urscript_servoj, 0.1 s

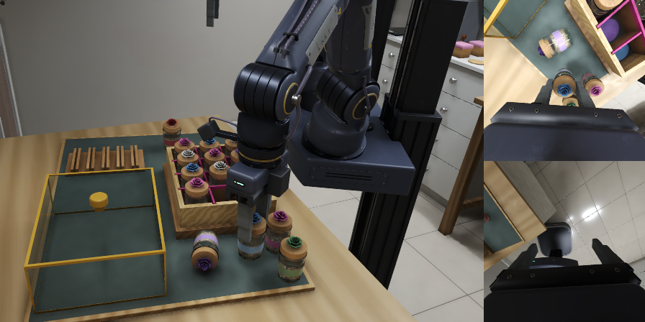R joints -12 13 11 91 -21 85 26, 414 -163 1124, 0 0 -100, 0 -100 0, 110. L joints 36 15 -29 91 -2 58 -90, 252 598 960, 0 0 -100, -46 -89 0, 44. Torso joints 510. Base. Camera 266 1158 1384, 2 -87 -48, -100 -6 7
servoj([-0.2082, 0.2226, 0.1833, 1.5877, -0.3642, 1.4809, 0.4505]) # right
rq_move(0) # right
servoj([0.6335, 0.2575, -0.5064, 1.5892, -0.0402, 1.0115, -1.5664]) # left
rq_move(152) # left
set_torso([0.510])
set_base([0.000, 0.000, 0.0000])

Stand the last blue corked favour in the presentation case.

servoj([0.5270, 0.1163, -0.4967, 1.6458, -0.1469, 1.1006, -1.4411]) # left
rq_move(174) # left
set_base([0.000, 0.000, -0.0004])
